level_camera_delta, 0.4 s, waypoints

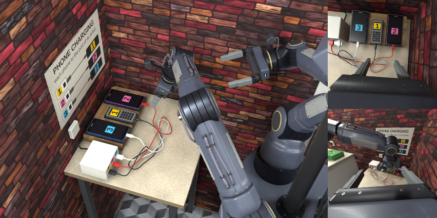R 213 815 928, -96 25 -9, -11 -7 99, 110. L -22 994 984, -36 92 12, 31 -1 95, 68. Camera 1997, 0 73 68, 100 0 0

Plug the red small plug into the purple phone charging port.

R500500500500500500500 L508482470499500500502
